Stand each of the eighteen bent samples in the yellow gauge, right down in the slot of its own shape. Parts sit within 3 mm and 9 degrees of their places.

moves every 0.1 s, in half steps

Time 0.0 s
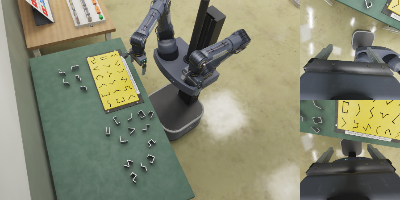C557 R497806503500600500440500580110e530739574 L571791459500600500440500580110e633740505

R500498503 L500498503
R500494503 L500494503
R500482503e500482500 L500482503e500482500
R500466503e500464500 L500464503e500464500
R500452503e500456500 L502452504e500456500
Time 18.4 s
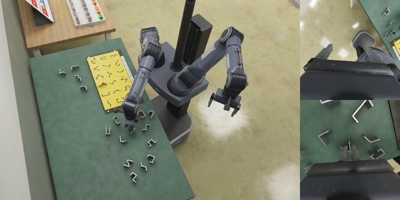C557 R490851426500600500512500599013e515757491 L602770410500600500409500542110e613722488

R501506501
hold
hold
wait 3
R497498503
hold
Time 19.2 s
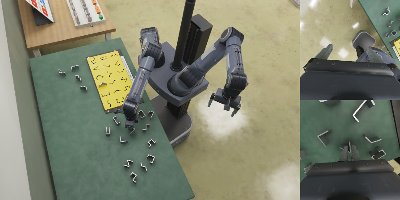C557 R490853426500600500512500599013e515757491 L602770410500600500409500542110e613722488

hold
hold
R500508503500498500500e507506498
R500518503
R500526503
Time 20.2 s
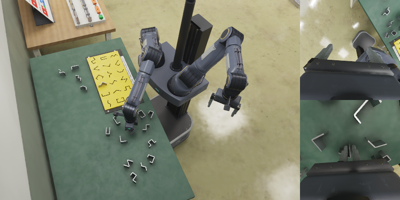C557 R489860426500600500511500599013e516761488 L602770410500600500409500542110e613722488

hold
R501498501500500500487
hold
R500498503
hold
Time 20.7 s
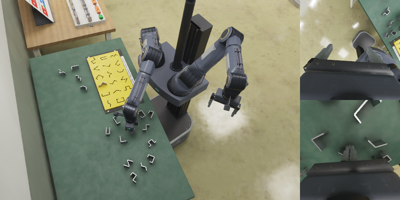C557 R489860426500600500511500599003e516761488 L602770410500600500409500542110e613722488

hold
hold
R500486503
R500470503
R499452504500498500500
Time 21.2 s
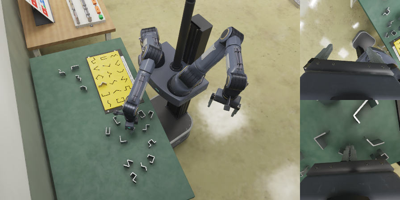C557 R489856426500600500511500599002e516759489 L602770410500600500409500542110e613722488

R498442509500496500500
R491442519500486500500
R485452532500476500500
R476472545500468500500
R472488553500462500500
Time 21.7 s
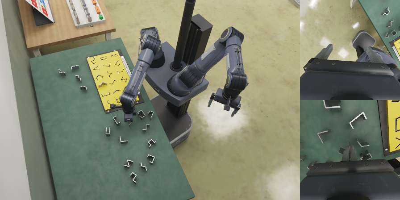C557 R486845432500600500494500600002e514748496 L602770410500600500409500542110e613722488

R468496557500458500500
R469498558500456500500
R469498558500456500500
R469498558500456500500e472472528
R469498558500456500500e472474528
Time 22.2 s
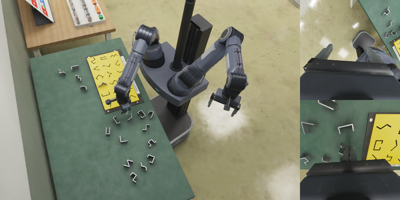C557 R477845449500600499451501587002e506739504 L602770410500600500409500542110e613722488

R468498560501456501500
R469496558500454500500
R469498558501456499500
R468498557500456500500
R469498555500456500500
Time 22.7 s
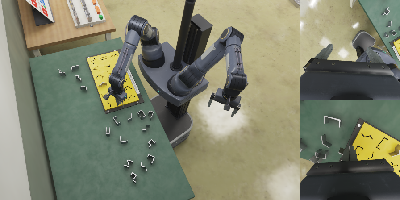C557 R468845465500600499419501559002e496732514 L602770410500600500409500542110e613722488

R469498558500456500500
R469498558500456500500
R468498560500456500500
R469498558500456500500
R469498558501456501500
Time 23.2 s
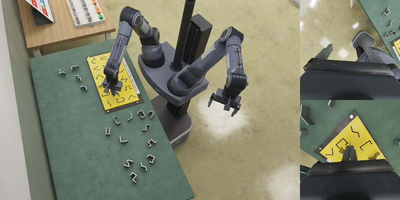C557 R460844480500600500402500520002e486728526 L602770410500600500409500542110e613722487

R469498555501458501500
R468498557500458500500
R469500558500456500500
R469500558500456500500
R469498558500456500500
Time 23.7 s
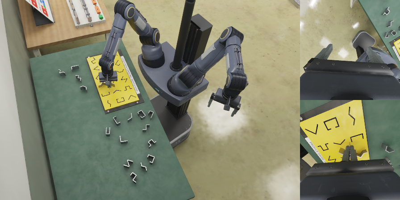C557 R451845496500600500402500479002e478726538 L602770411500600500409500542110e613722487

R469498558500456500500
R469498558500456500500
R469498558500456500500
R469498558500456500500
R469500558500456500500
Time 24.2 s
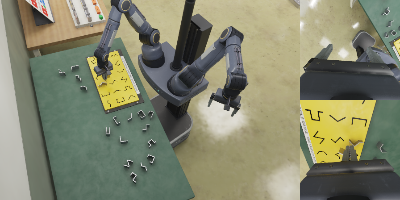C557 R444844510500600500417500444002e472726551 L602770411500600500409500542110e613722487

R470500557500456500500e491500537
R468498557501456501500
R468498557501456501500
R469498558500456500500
R470498557500456500500
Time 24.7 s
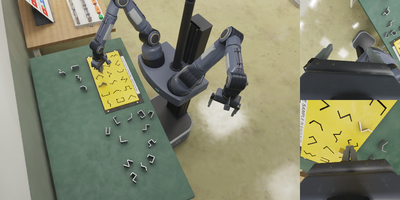C557 R435845525500600500447500415002e469726562 L602770411500600500409500542110e613722487

R469498555500456500500
R470500554500458500500
R474502547500464500500
R481504539500470500500
R486516530500476500500
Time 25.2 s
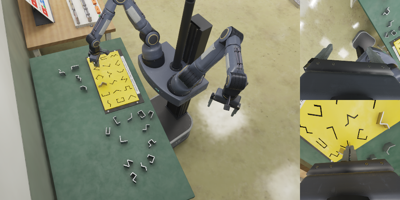C557 R427845539500600500483500401002e468727571 L602770411500600500409500542110e613722487

R488528522501484501500
R494534513501490501500
R496534507500494500500
R499524504
R500514503
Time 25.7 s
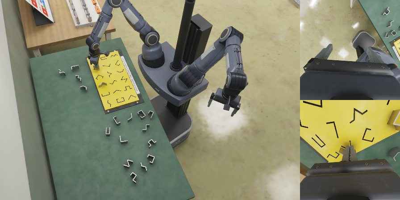C557 R426854542501600501491501400002e462732570 L602770411500600500409500542110e613722487

hold
hold
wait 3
R503500500
hold
hold
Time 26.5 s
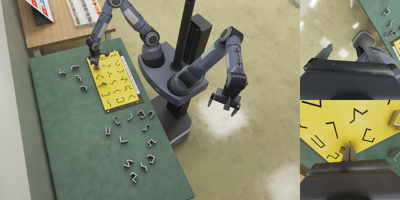C557 R426854542500600501490501400002e462732570 L602770411500600500409500542110e613722487

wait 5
R503502500
R503506500499500499500
R501508501
R499510501
R500510500
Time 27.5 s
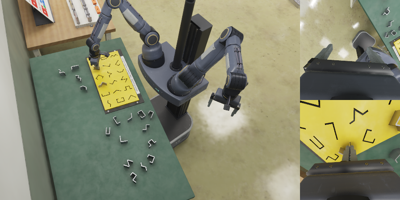C557 R426856542501600500490500400002e460733569 L602770411500600500409500542110e613722487

R501510501
R501510501
R501506501
R501502501
hold
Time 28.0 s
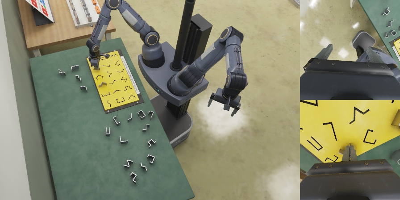C557 R426859542501600500490500400002e459734569 L602770411500600500409500542110e613722487

hold
R501500501500500500511
hold
hold
hold
R500492500
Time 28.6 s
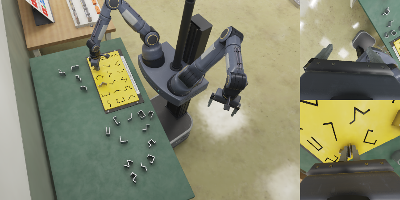C557 R426859542501600500490500400013e459734569 L602770411500600500409500542110e613722487

R500482500
R496468499500502500500
R486456498500504500500
R464452492500508500500
R443460486500512500500
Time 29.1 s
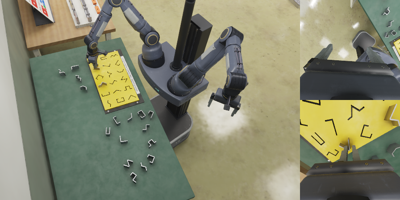C557 R422850541501600500487500401013e462731571 L602770411500600500409500542110e613722487

R421474480500518500500
R407490475500522500500
R399498474500524500500
R399500474501522501500e454548461
R404500475500522503500e455552460
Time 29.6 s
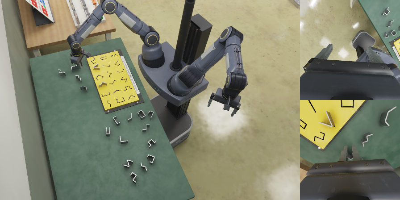C557 R397847535501600500468501405013e452741564 L601770411500600500409500542110e613722487

R407500475499522501500e457556464
R417498479499520501500
R431498484500516503500
R448504489500512503500
R461512492500508503500
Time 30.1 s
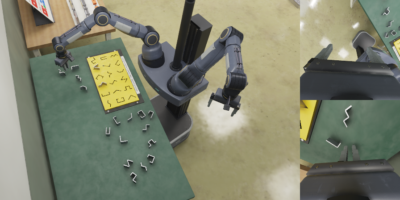C557 R376847529500600500452500412013e442756556 L602770411500600500409500542110e613722488

R474518496500506500500
R486522498500504500500
R493520499
R497512500
R500504500
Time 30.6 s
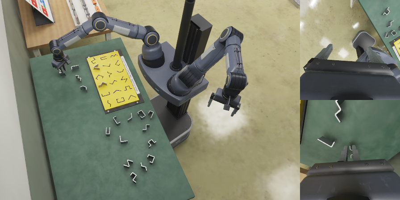C557 R372852528501600500450500414013e439762554 L602770411500600500409500542110e613722488

hold
hold
R501508501
R501518501
R501526501
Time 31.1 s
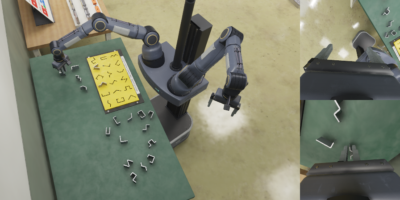C557 R371855528500600500450500413013e438764554 L602770411500600500409500542110e613722488

R501528501
R501522501
R501514501
R503508503
hold
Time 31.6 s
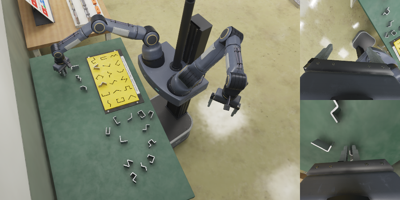C557 R372860528500600500450500413013e437766553 L602770411500600500409500542110e613722488

R501498501
R500498500500500500487
hold
hold
hold
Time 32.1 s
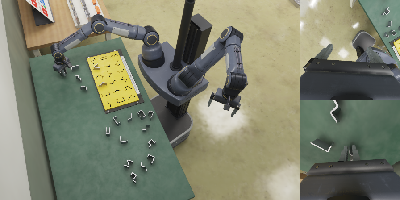C557 R371860528500600500450500413013e437767553 L602770411500600500409500542110e613722488

hold
hold
hold
hold
R501486501
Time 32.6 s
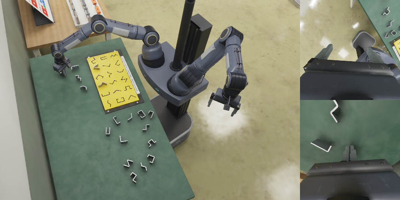C557 R371860528500600500450500413002e437767553 L602770411500600500409500542110e613722488

R501472501
R504454501499502501500
R507442501500506500500
R513442504500518500500
R520452505500530500500
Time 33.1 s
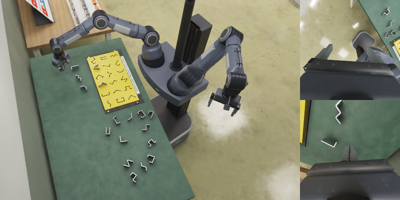C557 R373847529500600500441500419002e440759554 L602770411500600500409500542110e613722488

R530470505500542500500
R536488505500550500500
R537494506500556500500
R539496508500556500500
R540498506500556500500
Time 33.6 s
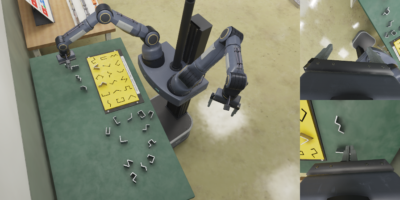C557 R383845530499600500410500456002e446749555 L602770411500600500409500542110e613722488

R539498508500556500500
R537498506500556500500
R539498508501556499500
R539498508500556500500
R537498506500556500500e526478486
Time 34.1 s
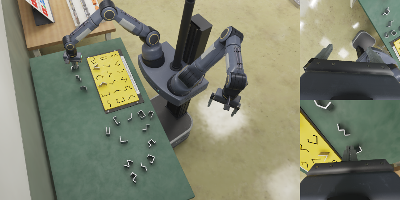C557 R393845532499600500400499509002e453741553 L602770411500600500409500542110e613722488

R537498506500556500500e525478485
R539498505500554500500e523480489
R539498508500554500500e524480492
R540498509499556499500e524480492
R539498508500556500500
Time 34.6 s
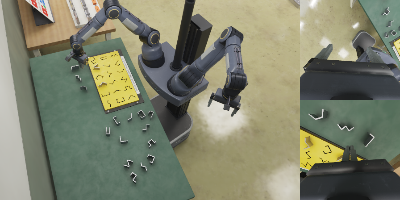C557 R402845533500600500416500554002e460735550 L602770411500600500409500542110e613722487

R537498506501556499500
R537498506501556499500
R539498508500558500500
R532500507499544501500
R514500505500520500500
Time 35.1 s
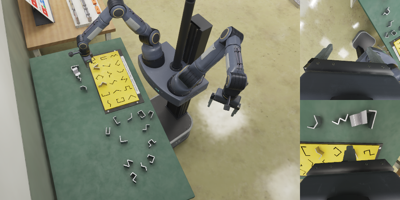C557 R412845534500600500454500589000e466731547 L602770411500600500409500542110e613722487

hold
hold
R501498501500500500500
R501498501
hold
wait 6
